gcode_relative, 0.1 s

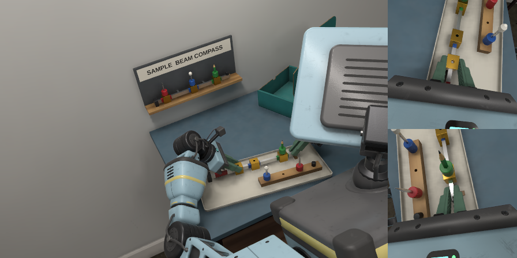R 576 -138 30, 12 63 -77, 98 -17 1, 7. L 612 66 37, -11 -68 -73, -98 17 -1, 24. Base. Camera -177 389 898, 76 -20 -62, -38 -91 -17

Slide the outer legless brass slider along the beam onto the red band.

T1 G91 G1 X0.0 Y0.0 Z0.0 A0.0 B0.0 C0.0 S0.3
T2 G91 G1 X2.5 Y13.8 Z0.0 A0.0 B0.0 C0.0 S0.0
